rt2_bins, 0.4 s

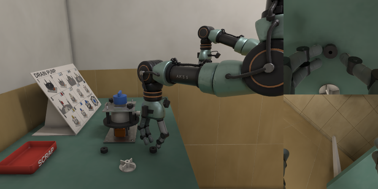R 494 -285 175, 0 0 -100, 0 100 0, 126, tips 0 -75 146, 12 74 147, -12 74 147. L 366 279 40, 1 0 -100, -100 2 -1, 26, tips 0 22 145, 12 -21 147, -12 -21 146. Base. Camera -32 699 349, 71 -66 -24, -69 -72 -3

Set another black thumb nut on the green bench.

0 128 128 128 128 128 128 0 128 128 128 128 128 128 128 128 128 129 128 192 128 127 236 202 128 128 128 128 128 128 128 128 128 128 128 128
